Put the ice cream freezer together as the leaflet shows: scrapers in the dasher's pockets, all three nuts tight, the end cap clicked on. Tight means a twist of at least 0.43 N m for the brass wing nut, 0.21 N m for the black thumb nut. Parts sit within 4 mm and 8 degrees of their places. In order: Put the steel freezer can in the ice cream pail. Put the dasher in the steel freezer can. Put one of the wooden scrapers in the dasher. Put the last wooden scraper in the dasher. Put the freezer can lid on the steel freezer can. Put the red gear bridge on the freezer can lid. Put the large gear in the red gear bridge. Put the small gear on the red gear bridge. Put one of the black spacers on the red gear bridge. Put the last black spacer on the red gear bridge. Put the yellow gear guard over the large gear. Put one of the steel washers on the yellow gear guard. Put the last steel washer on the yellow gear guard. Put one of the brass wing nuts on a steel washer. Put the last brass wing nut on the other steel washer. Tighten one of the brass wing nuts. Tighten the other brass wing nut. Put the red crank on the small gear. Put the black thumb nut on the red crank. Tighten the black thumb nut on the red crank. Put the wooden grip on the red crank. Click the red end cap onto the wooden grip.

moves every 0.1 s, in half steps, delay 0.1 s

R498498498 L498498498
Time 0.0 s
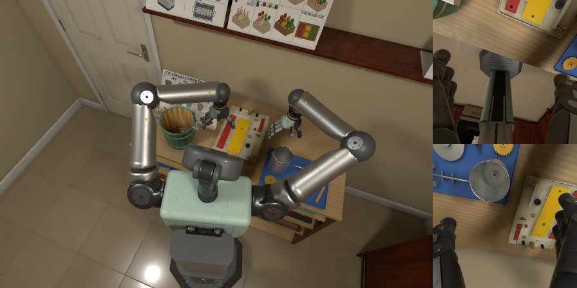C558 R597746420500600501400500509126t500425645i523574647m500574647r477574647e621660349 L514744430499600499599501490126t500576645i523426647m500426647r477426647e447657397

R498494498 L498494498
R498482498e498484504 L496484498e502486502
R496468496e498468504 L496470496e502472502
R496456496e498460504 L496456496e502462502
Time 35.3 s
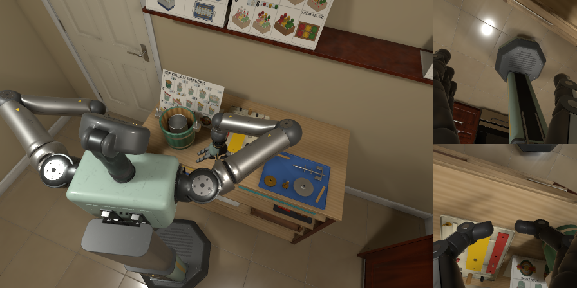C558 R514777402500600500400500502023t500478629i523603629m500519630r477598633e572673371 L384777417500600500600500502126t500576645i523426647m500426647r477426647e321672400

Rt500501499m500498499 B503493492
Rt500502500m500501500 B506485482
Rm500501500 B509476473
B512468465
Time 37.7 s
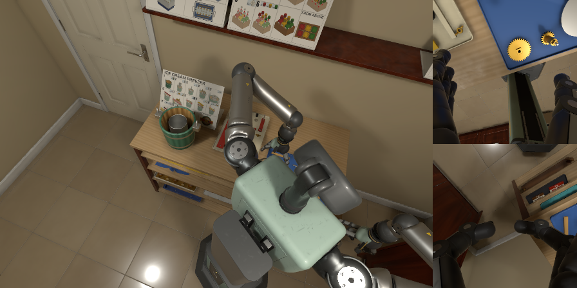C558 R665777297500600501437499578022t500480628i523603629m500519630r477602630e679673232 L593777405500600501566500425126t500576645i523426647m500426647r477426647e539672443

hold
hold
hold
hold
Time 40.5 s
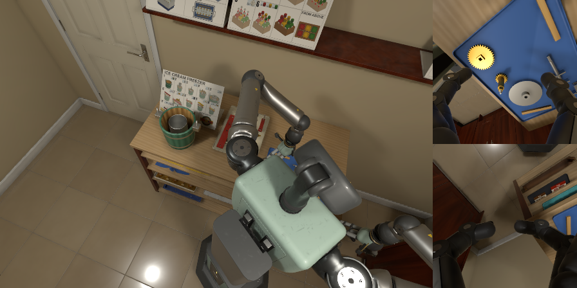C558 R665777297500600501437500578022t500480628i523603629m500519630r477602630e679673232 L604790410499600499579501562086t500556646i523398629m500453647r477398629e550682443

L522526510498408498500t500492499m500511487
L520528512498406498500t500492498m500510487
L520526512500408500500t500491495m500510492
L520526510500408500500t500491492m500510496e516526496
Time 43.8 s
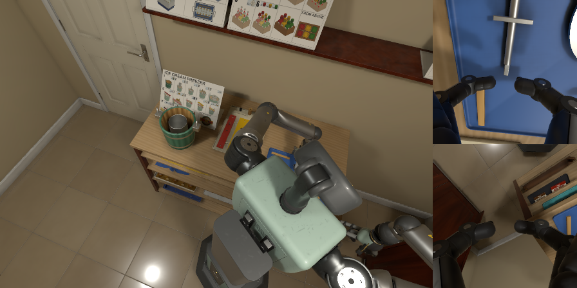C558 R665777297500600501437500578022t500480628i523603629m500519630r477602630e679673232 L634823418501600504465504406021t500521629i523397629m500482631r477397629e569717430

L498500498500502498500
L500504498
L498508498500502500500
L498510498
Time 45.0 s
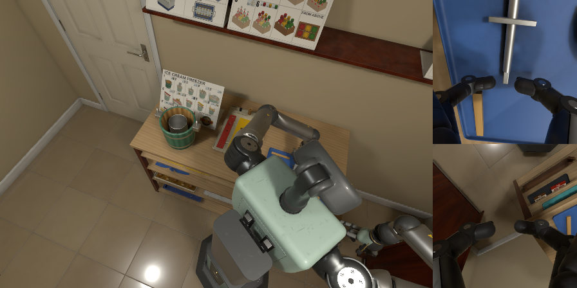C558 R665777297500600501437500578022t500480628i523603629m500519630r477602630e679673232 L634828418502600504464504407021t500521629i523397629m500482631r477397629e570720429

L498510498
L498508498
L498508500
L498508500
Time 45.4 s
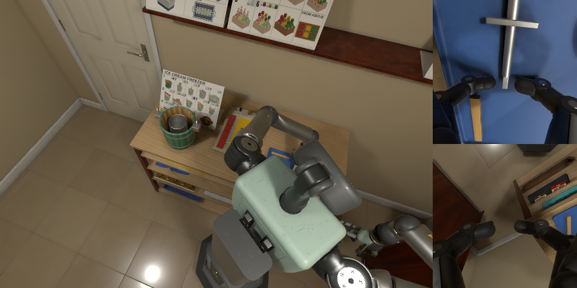C558 R665777297500600501437500578022t500480628i523603629m500519630r477602630e679673232 L635830418502600504464504407021t500521629i523397629m500482631r477397629e570722428

L496510500
L498498500
hold
Lt500501501
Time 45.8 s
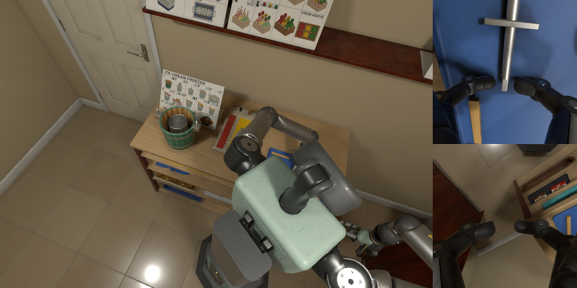C558 R665777297500600501437500578022t500480628i523603629m500519630r477602630e679673232 L635831418502600504464504407021t500520629i523397629m500482631r477397629e570722428

hold
hold
hold
Lt500497500m500503500
Lt500495500m500505500
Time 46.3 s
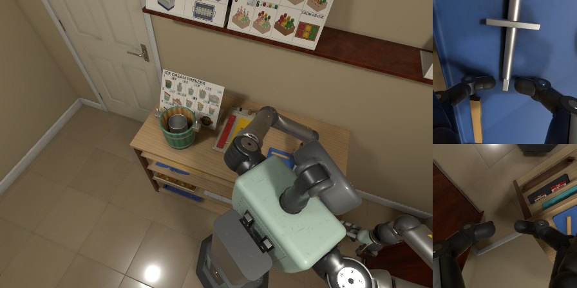C558 R665777297500600501437500578022t500480628i523603629m500519630r477602630e679673232 L635831418502600504464504407021t500520629i523397629m500482631r477397629e570722428

hold
Lt500496500m500505500
Lt500497500m500505500
Lt500497500m500505500
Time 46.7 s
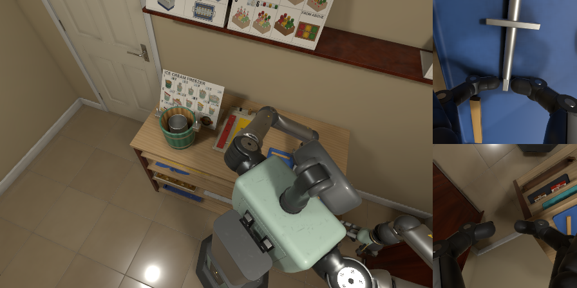C558 R665777297500600501437500578022t500480628i523603629m500519630r477602630e679673232 L635831418502600504464504407010t500515629i523397629m500488631r477397629e570722428

Lt500497500m500505500
Lt500496500m500505500
Lt500496500m500505500
Lt500500499i500501501m500502498r500501501
Lt500499498i500503502m500505496r500503502
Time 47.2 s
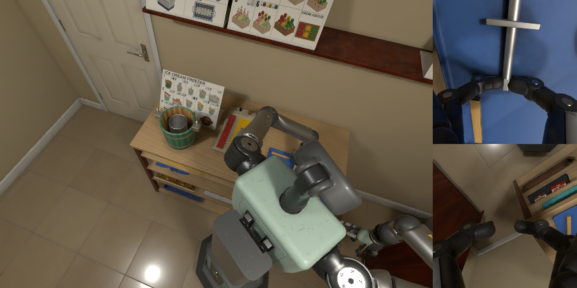C558 R665777297500600501437500578022t500480628i523603629m500519630r477602630e679673232 L635831418502600504464504407004t500513629i523398630m500492631r477398630e570722428

Lt500497497i500506505m500508494r500506505
L498500498i500506505r500506505
L498500498t500495498i500506505m500507496r500506505
L496500500i500506505r500506505
L496502500i500507505r500507505
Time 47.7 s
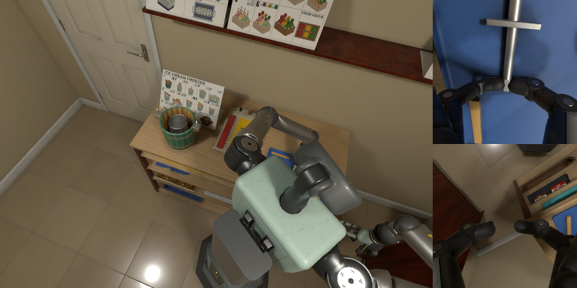C558 R665777297500600501437500578022t500480628i523603629m500519630r477602630e679673232 L635831418502600504464504407002t500513628i523404635m500493630r477404635e570722428

L498502500i500507505r500507505
hold
Li500506504r500506504
hold
Li500504502r500504502
hold
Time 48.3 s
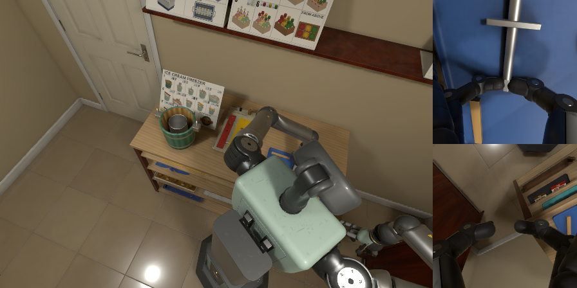C558 R665777297500600501437500578022t500480628i523603629m500519630r477602630e679673232 L635831418502600505464505407002t500512628i523412640m500493630r477412640e570722428

hold
L498486498i500505503r500505503
L498472498i500506503r500506504
L502456498
L506444496i500504502r500503501
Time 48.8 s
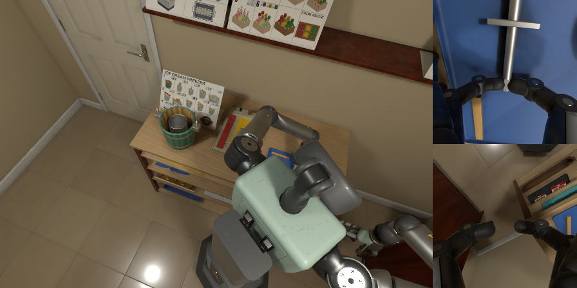C558 R665777297500600501437500578022t500480628i523603629m500519630r477602630e679673232 L635828418502600504464505407002t500513628i523416642m500493630r477415642e570721429

L512432494i500504502r500500499
L516430492
L524428490r500502501
L526434486i500502501r500505502e524486492
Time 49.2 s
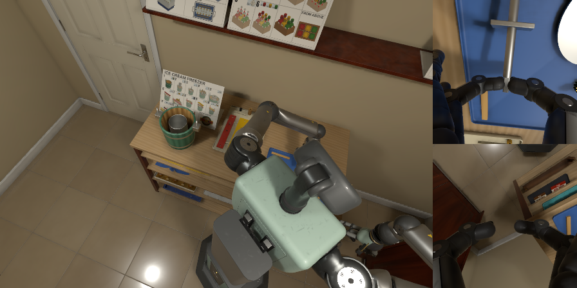C558 R665776297500600501437500578022t500480628i523603629m500519630r477602630e679673232 L638813417502600504464505407002t500512628i523421645m500493630r477417643e571714431

L534436484e530500484
L538442486e534502480
L536454488500502500500t500497498m500505498e536490482
L518478494
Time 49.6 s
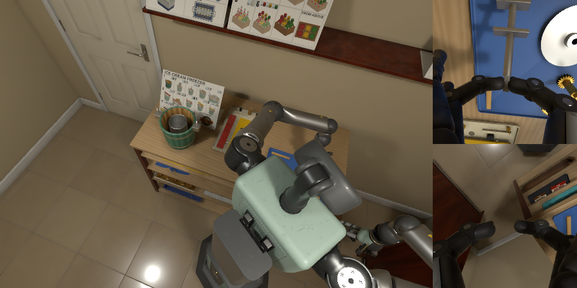C558 R665777297500600501437500578022t500480628i523603629m500519630r477602630e679673232 L645801414502600504464504407002t500513628i523422645m500493630r477422645e575713429

hold
Lt500499499i500497498m500503498r500496499
Li500494497r500493497
Li500493496r500493496
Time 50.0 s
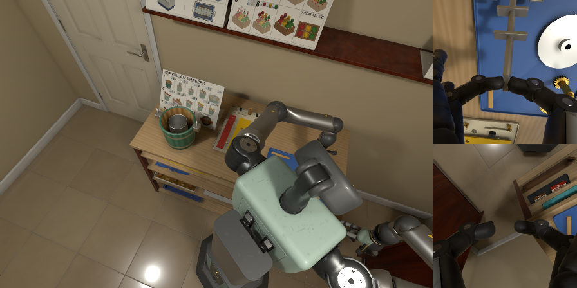C558 R665777297500600501437500578022t500480628i523603629m500519630r477602630e679673232 L648798413502600504463505407003t500513628i523421645m500492631r477420644e578712427

L500496500500502500500t500498499i500493496r500494497
L514488510500516500500e514480496
L530480520500530500500e528462492
L548470513500534500500i500498499r500499499e546450479
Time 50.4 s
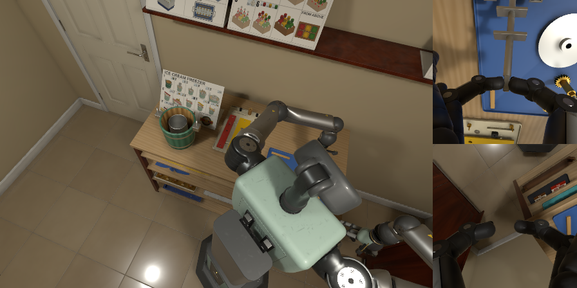C558 R665776297500600501437500578022t500480628i523603629m500519630r477602630e679673232 L650797415502600504456504411003t500513628i523414641m500492630r477413641e581708427

L560462501500536498500m500504498e560444469
L568460487500536498500t500497499i500501500r500501500e563446457
L570462475500536500500i500503502r500502501e571454441
L568466463500536500500i500503502m500505498r500503502e569458433
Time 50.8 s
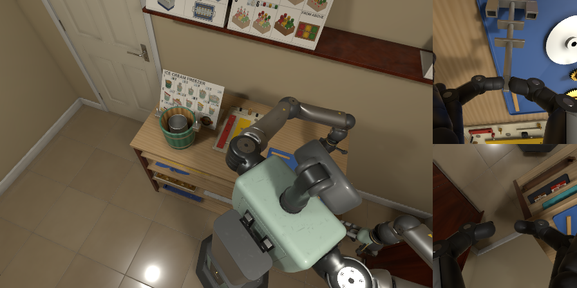C558 R665777297500600500437500578022t500480628i523603629m500519630r477602630e679673232 L664790414503600503433504426003t500513628i523413640m500492630r477414641e594696418

L555476457502536498500i500503502r500503502e557462437
L545484455502536498500i500503502r500503502e549476441
L535490458500536498500t500496498i500503502m500506497r500503501
L522492466500536500500i500504502r500503501
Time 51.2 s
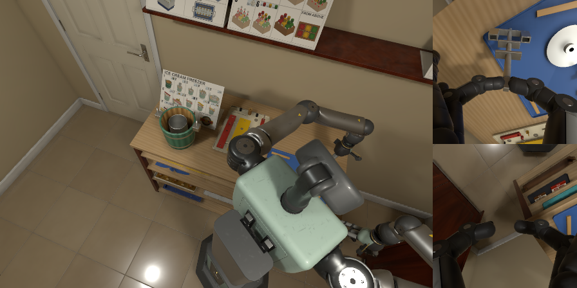C558 R665777296500600501437500578022t500480628i523603629m500519630r477602630e679674232 L677785405504600502415505448003t500513628i523416643m500493631r477417643e604690406

L512486478500532500500m500506497r500504502
L502480488500520498500t500496498m500507496
L498472498i500503501r500503501
L496478500r500502501
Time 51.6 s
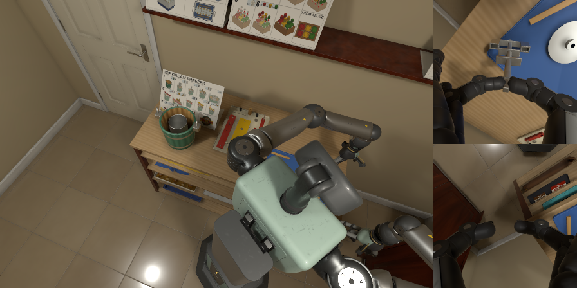C558 R665777297500600501437499578022t500480628i523603629m500519630r477602630e679673232 L680782400505600502407505465001t500512628i523420644m500493630r477421644e605687404

Lt500495497m500507496
L494498500500500502500
hold
Lt500495497m500507496
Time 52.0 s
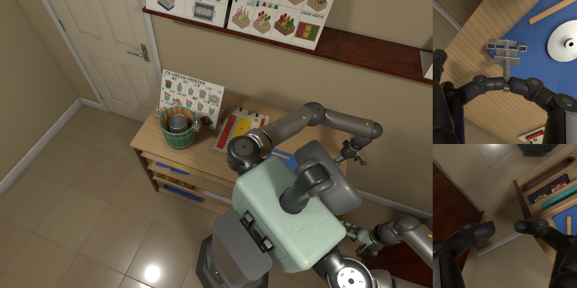C558 R665777297500600501437500578022t500480628i523603629m500519630r477602630e679673232 L680780400504600502407505465001t500512628i523422645m500494630r477422645e606687404

hold
hold
hold
L494498500
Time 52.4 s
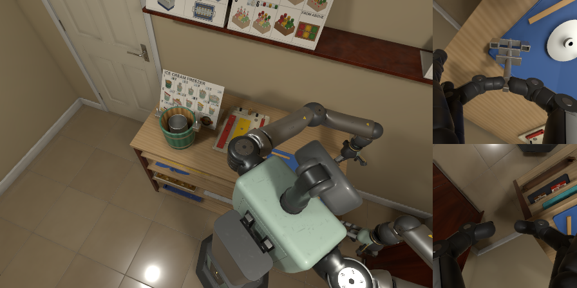C558 R665777297500600501437500578022t500480628i523603629m500519630r477602630e679673232 L680781400504600502407504465002t500512629i523422645m500493631r477422645e606687404

L494498500
hold
hold
L484480492
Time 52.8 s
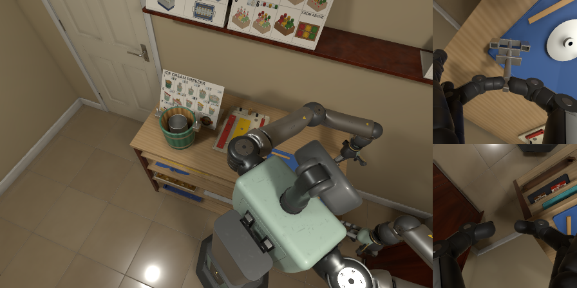C558 R665777297500600501437500578022t500480628i523603629m500519630r477602630e679673232 L680781400504600502407504465002t500512629i523422645m500493631r477422645e605687404

L472464480e484470524
L464456476e480456524
L462456474e480454520
L472468480e488468510
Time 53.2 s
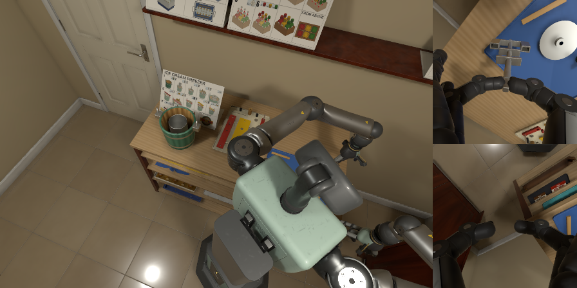C558 R665777297500600501437499578022t500480628i523603629m500519630r477602630e679673232 L674774396505600502407505465002t500512629i523422645m500493631r477422645e600678410

L486482490498500500500e496478500
L494492496
hold
hold
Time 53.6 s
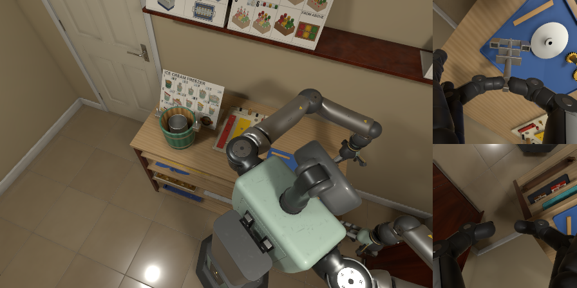C558 R665777297500600501437499578022t500480628i523603629m500519630r477602630e679673232 L672770394505600501407505465002t500512629i523422645m500493631r477422645e599675411

hold
hold
B499504506
B496511517
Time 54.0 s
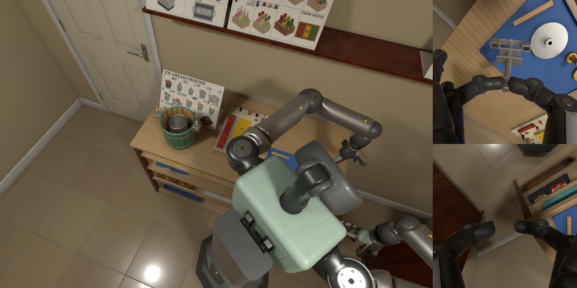C558 R665777297500600501437499578022t500480628i523603629m500519630r477602630e679673233 L671770394504600501407505465002t500512628i523422645m500493631r477422645e598675412

B493518529
B491525540
B489531550
B486537559
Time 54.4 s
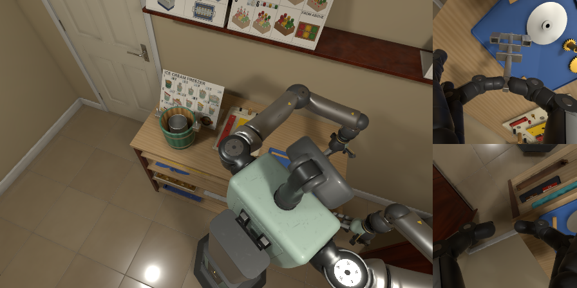C558 R657777314500600501429499571022t500480628i523603629m500519630r477602630e677673256 L654770411504600502411504455002t500512628i523422645m500493631r477422645e575675423

B484541566
B483543570
B482545575
B481546576
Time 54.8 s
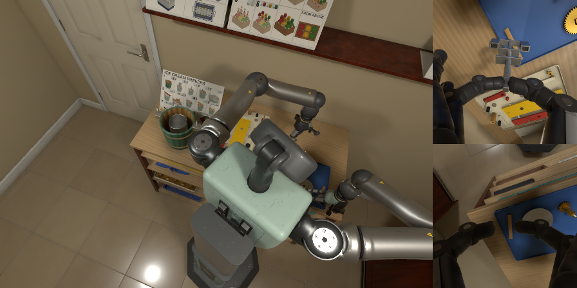C558 R638777342500600500418499557022t500480628i523603629m500519630r477602630e669673284 L617770438504600502420504440002t500512628i523422645m500493631r477422645e543675434

B481546576
B482545574
B484542569
B485538562
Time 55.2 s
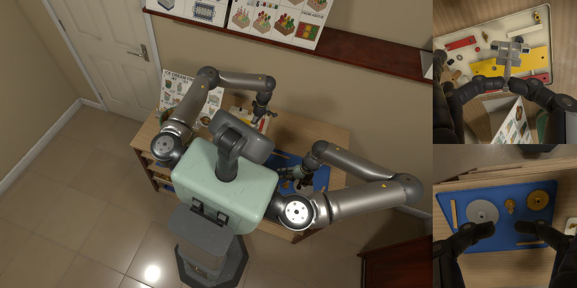C558 R603776376500600500406500534022t500480628i523603629m500519630r477602630e646673331 L559770463504600503438505422002t500512628i523422645m500493631r477422645e483675440

B487534555
B489528546
B492521534
Lt500495498m500509495 B495514523
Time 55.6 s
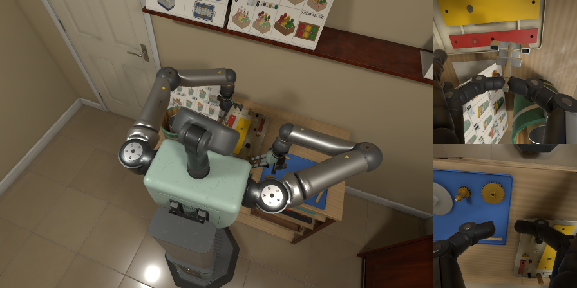C558 R577776391500600500402500519022t500480628i523603629m500519630r477602630e629673352 L520770470503600504451505413002t500512629i523422645m500493631r477422645e452675436

B498506511
hold
hold
hold
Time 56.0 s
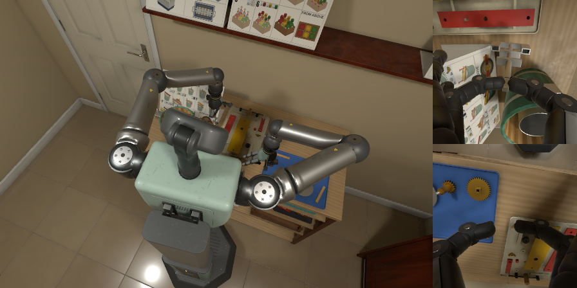C558 R573777394500600500401500516022t500480628i523603629m500519630r477602630e627673354 L513770471503600504454505412002t500512629i523422645m500493631r477422645e449675435

hold
hold
hold
hold
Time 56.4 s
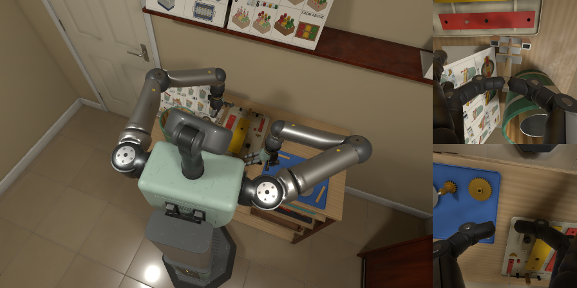C558 R574777394500600500401500516022t500480628i523603629m500519630r477602630e627673354 L513770471503600504454505412002t500512629i523422645m500493631r477422645e448675435

hold
L488470502500514500500
R498498498 L474440506500530500500t500492495i500498499m500513491r500499499
L462420508500542500500t500490494i500499500m500516489
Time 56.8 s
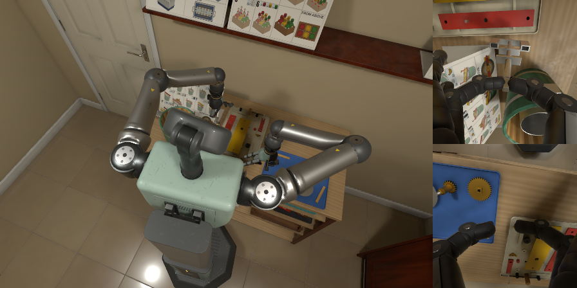C558 R574777394499600500401499516022t500480628i523603629m500519630r477602630e627673354 L512766472503600504447505415002t500512629i523422645m500493631r477422645e446671435

L456412507500548500500e474432486
L454408507500550500500i500501500m500517489r500500501e476420478
L454410505500548500500r500501501e476430476
L448414501500548500500e468442478
